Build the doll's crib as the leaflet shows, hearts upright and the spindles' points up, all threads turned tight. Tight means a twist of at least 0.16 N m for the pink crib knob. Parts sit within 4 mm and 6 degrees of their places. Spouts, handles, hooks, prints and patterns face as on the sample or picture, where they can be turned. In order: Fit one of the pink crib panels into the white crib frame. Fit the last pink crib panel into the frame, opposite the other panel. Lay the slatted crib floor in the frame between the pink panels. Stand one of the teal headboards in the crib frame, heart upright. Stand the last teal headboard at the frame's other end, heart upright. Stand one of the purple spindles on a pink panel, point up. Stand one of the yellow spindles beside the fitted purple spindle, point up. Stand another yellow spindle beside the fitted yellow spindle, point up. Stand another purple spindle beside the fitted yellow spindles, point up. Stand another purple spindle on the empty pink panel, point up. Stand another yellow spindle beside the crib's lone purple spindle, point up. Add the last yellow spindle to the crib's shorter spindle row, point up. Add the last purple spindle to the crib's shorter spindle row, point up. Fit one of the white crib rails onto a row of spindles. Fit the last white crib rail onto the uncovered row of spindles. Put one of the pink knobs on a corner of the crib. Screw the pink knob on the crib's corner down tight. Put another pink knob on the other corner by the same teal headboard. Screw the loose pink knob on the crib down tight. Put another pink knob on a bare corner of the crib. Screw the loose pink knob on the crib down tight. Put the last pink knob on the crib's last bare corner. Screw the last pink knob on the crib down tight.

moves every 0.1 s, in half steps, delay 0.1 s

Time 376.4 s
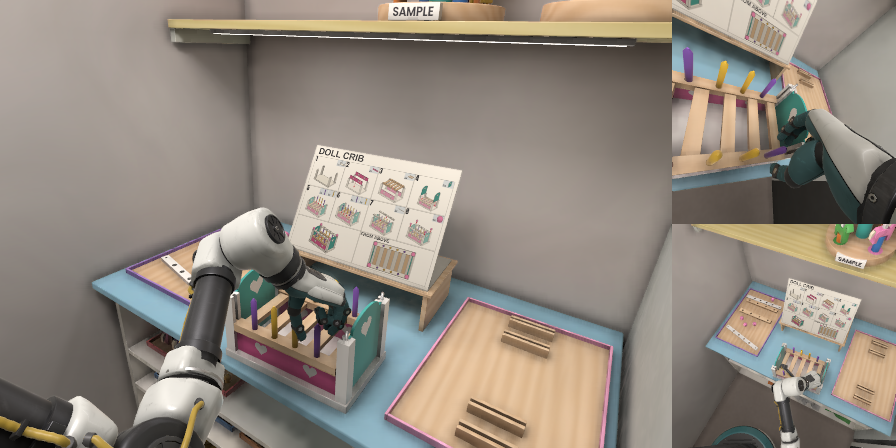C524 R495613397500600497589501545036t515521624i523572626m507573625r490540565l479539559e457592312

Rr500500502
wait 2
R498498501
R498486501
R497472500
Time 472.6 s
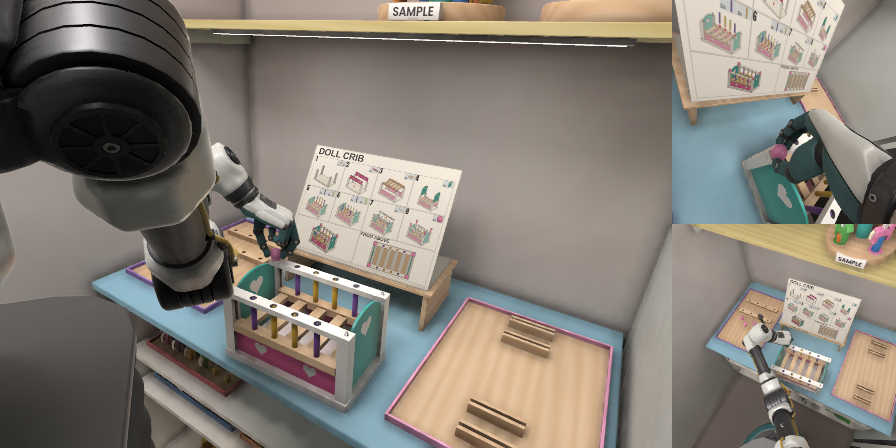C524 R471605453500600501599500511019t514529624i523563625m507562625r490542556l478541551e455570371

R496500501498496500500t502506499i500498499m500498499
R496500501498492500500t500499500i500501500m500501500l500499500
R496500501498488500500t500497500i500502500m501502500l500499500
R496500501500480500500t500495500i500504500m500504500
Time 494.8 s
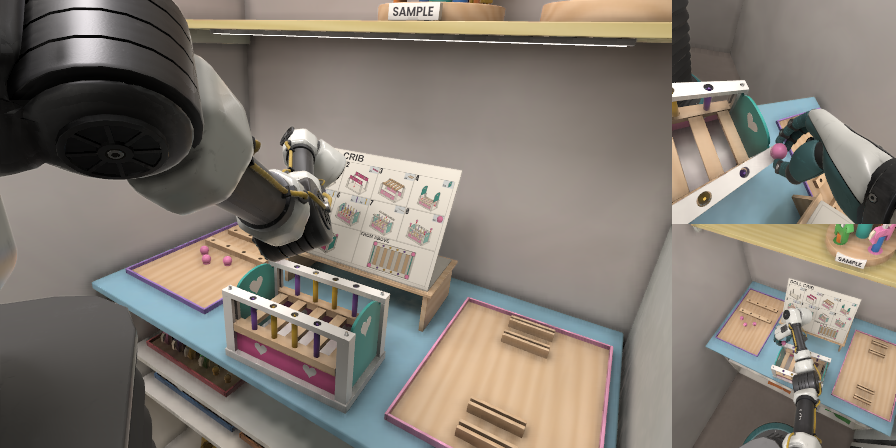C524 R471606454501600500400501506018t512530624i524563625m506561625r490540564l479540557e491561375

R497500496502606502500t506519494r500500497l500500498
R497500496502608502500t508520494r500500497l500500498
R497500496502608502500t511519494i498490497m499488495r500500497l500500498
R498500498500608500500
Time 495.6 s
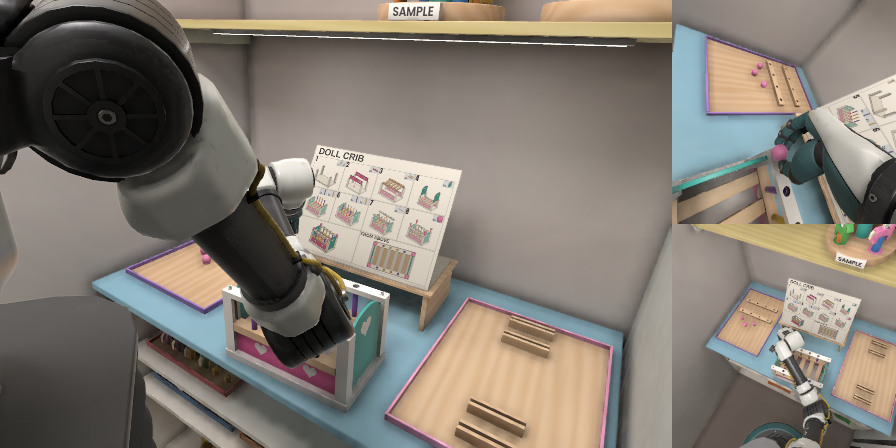C524 R471606454499600500490500600013t505533622i525560625m507561625r490541557l478541552e485579353

R495500497500614498500m498487494
R494498499502614498500i497488495m499499499r499501499
R494498503500614498500t500514495i499491497m500499501r499501499
R494498503500612498500
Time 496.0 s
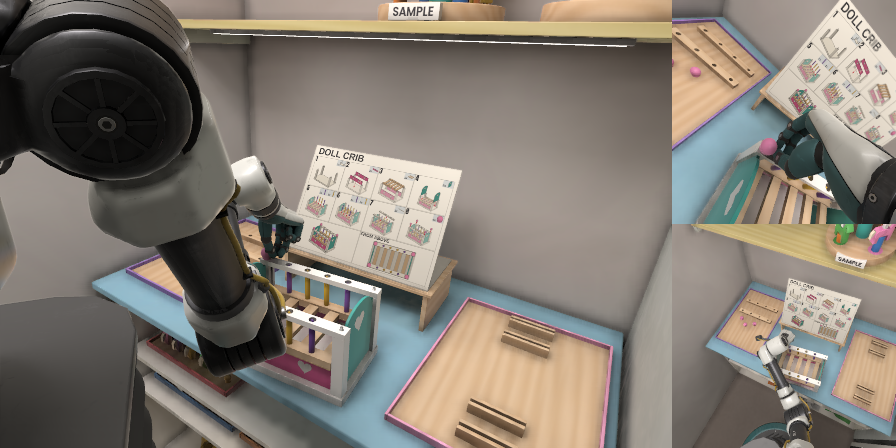C524 R471606453499600500561500579000t521543621i522554622m505550620r490542556l478542551e466579358

R494500503500614498500r500501499
R496500501500608498500t499508497i499494499m500497500
R496498499500574498500t498492504i500503502m500503504r500498507l501498506
R496498499t498494504i500501502m500501504r500498510l501497509
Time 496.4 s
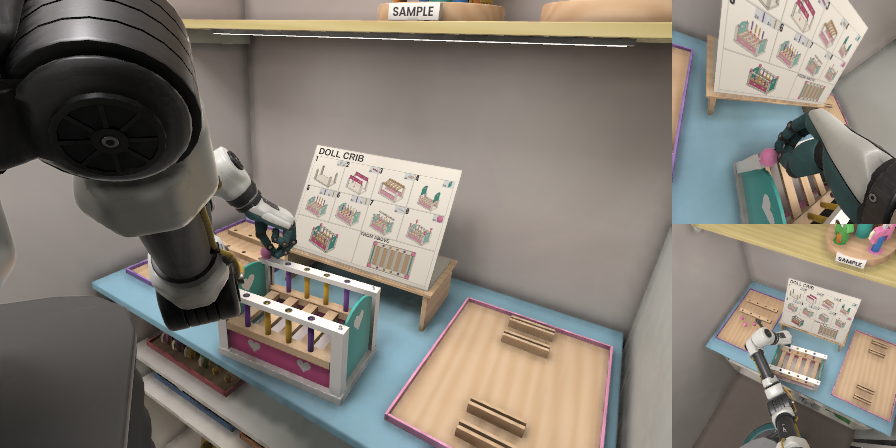C524 R471606454499600501598501519000t517545620i523554624m506549622r490543556l478542551e455571370

R496498499498508498500t499495504i500499502
Rt499498503i500496501
Rt499500502i500494500
R498500498500500500500t500504498i499495498m500496498l500501500
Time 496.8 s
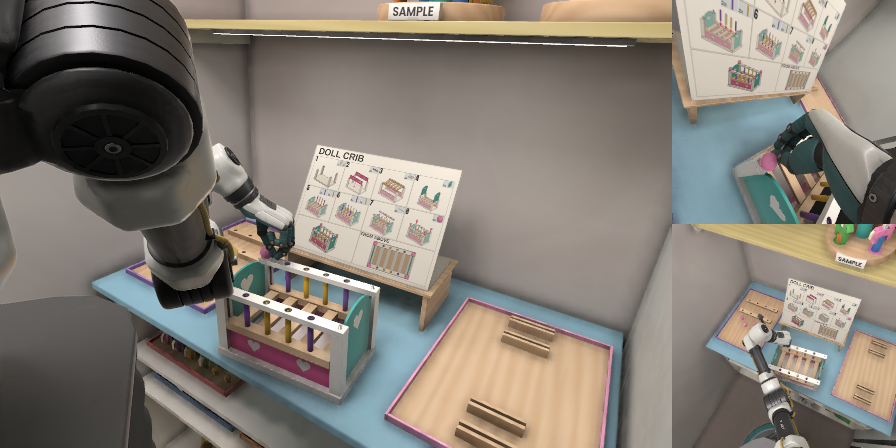C524 R470606453500600500599500511000t516543624i523554626m506551626r490541566l479539559e454570371

Rt500506498i499495498r500500497l501500497
R500502498t500502499i500497499m500498499
Rt500503499i500497499r500500497l501500497
Rr500501497l500501498
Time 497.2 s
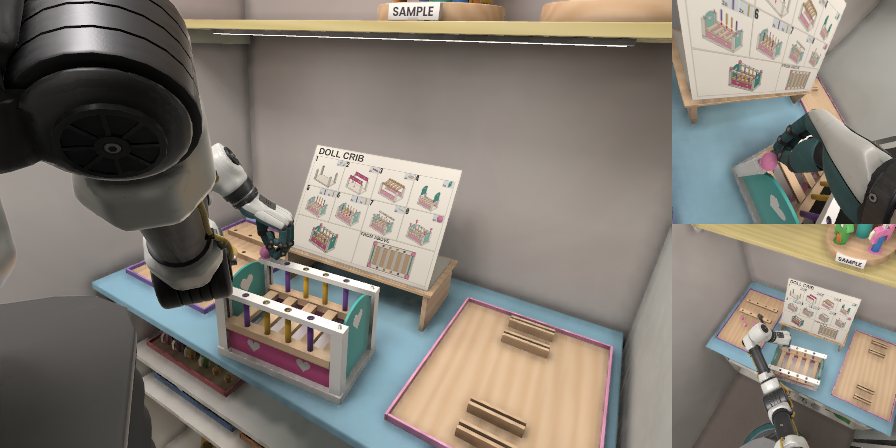C524 R470606454500600500599500511000t516543624i524553626m506550625r490541563l479539557e454570371

Rt499503499
hold
hold
hold
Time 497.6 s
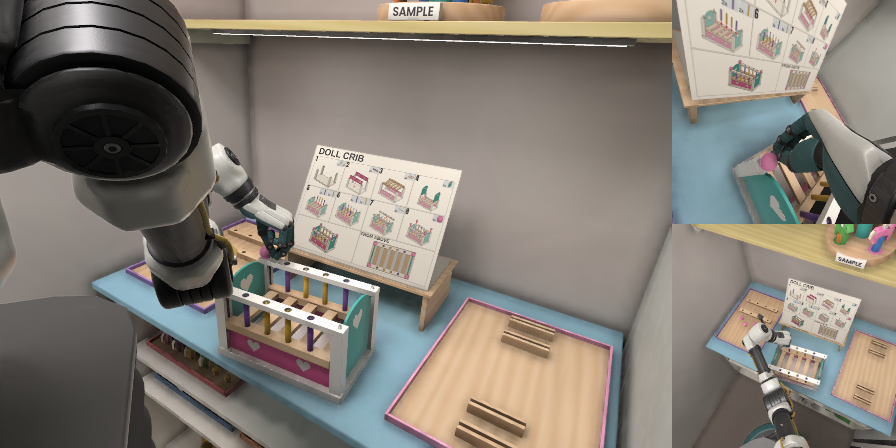C524 R470606454500600500599500511000t516543624i524552626m506550625r490541561l479540555e454570371

hold
hold
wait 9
R498490498
R498482498
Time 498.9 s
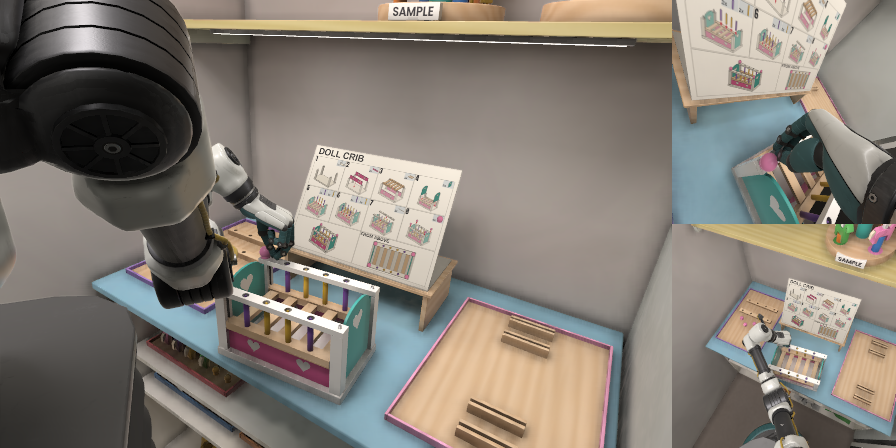C524 R471606453500600500599500511000t516543624i524552626m506550625r490541561l479540555e454570371

R498474498
R500476498
R500476498
R500480498
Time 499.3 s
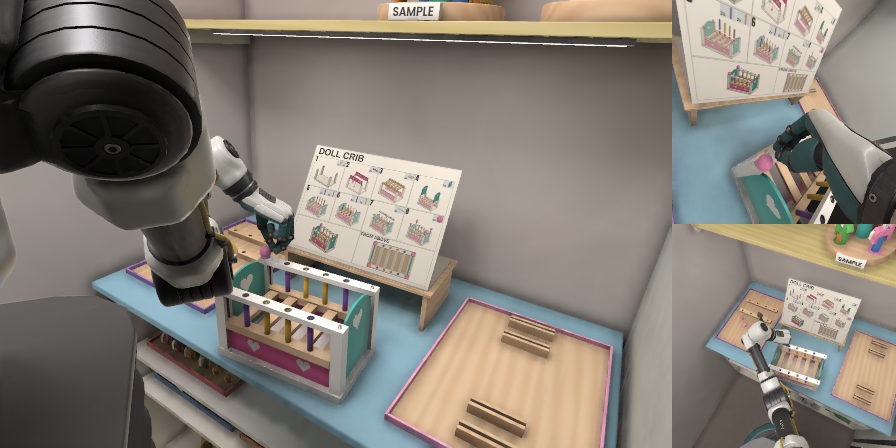C524 R471601454500600500599500511000t516543624i524552626m506550625r490541561l479540555e454569372

R498486498
Rt499502499
Ri499498499
Rt499501499m500499499r500500501
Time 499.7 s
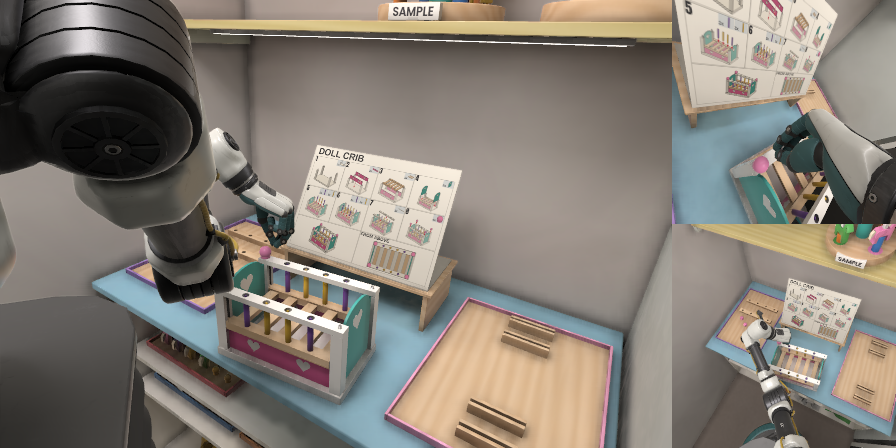C524 R471598454500600500599500511000t516543624i524552626m506550625r490541561l479540555e454569373

Rt499501500r500499501l500500501
R498502498500494500500t499499500i500501500m500502500r500499502
R496502499500486500500t499491501i501508501m501510501r500500502l500500502
R494500499500474500500t499482501i501514501m500515501r500500502l501499503
R490500501502464500500t499480500i500517500m500520500r500500502
